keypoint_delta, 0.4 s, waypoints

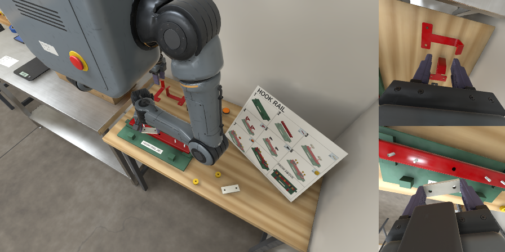R -192 818 576, 0 100 -1, 100 0 -8, 75. L -171 803 902, 0 100 0, 47 0 88, 42. Base. Camera 917, -1 81 59, 100 1 0

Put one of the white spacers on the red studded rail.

R433499572519500535478501467 L500500500
